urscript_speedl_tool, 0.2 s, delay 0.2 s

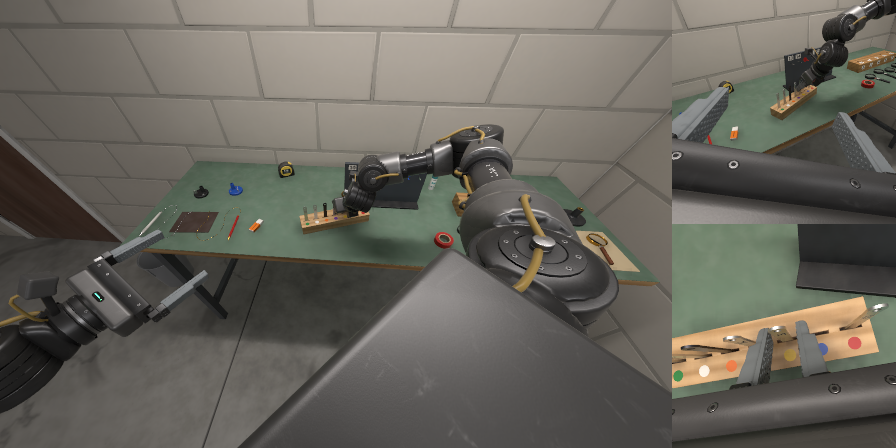R 31 572 607, -17 77 61, 96 0 27, 26. L -286 338 229, 53 12 84, 79 29 -54, 110. Camera 642, 0 74 68, 100 0 0

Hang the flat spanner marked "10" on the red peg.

speedl(in_tool([0.000, 0.000, 0.000, 0.00, 0.00, 0.00]), a=5) # right
rq_move(255) # right
speedl(in_tool([0.000, 0.000, 0.000, 0.00, 0.00, 0.00]), a=5) # left
rq_move(0) # left
